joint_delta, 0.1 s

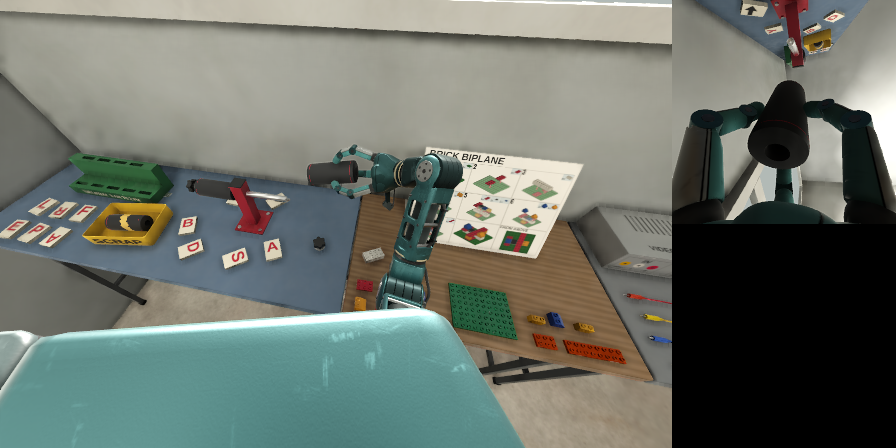R joints -67 44 104 40 -103 -92, 79 535 278, -88 41 -25, -47 -63 61, 49, tips 0 -34 151, 29 17 152, -27 16 151. Torso joints 565. Base. Head 86 52. Camera 36 76 653, 4 61 -79, 100 -7 0

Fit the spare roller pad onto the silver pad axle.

R498479495509521503485t500532485i463473473m533480480 B500500500 E500500
